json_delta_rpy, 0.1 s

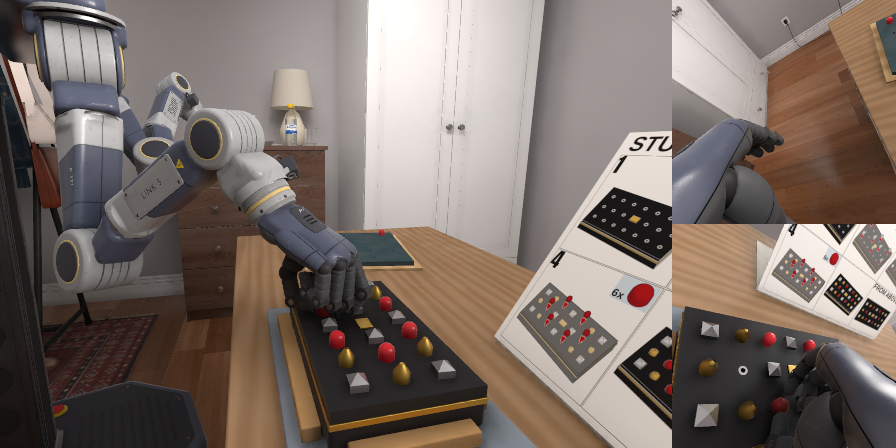R 310 -588 49, 0 0 -100, 62 -78 0, 10, tips 17 29 106, 18 64 108, 7 43 72, -10 41 62, -21 40 57. L 401 175 194, 0 -1 -100, -100 0 0, 96, tips 15 12 123, 21 -106 124, 4 -106 125, -13 -107 122, -28 -104 102. Base. Camera 108 -942 248, 51 83 -21, 85 -52 0

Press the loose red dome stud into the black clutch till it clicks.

{"right": {"position": {"x": -0.2, "y": 0.3, "z": 3.4}, "middle": {"middle_x": -1.0, "middle_y": -0.1, "middle_z": 0.6}, "little": {"little_x": -0.3, "little_y": -0.1, "little_z": 1.5}}}
